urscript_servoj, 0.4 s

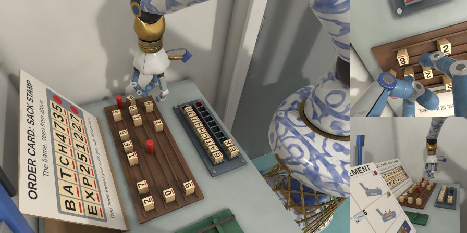R joints -3 45 -55 98 41 59 -108, 454 -277 95, 0 -1 -100, 75 67 -1, 36, tips 0 29 102, 22 12 146, -21 12 146. Torso joints 550. Base. Camera 627 233 568, -29 -62 -73, -91 42 1
servoj([-0.0594, 0.7815, -0.9617, 1.7134, 0.7207, 1.0351, -1.8788])
rq_move(190)
set_thumb([0.000, 0.029, 0.102])
set_index([0.022, 0.012, 0.146])
set_middle([-0.021, 0.012, 0.146])
set_torso([0.550])
set_base([0.000, 0.000, 0.0000])

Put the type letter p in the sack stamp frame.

servoj([0.1263, 0.9641, -0.9296, 1.3900, 0.7893, 1.1659, -1.6188])
rq_move(191)
set_thumb([0.000, 0.028, 0.102])
set_index([0.021, 0.012, 0.146])
set_base([0.000, 0.000, 0.0001])
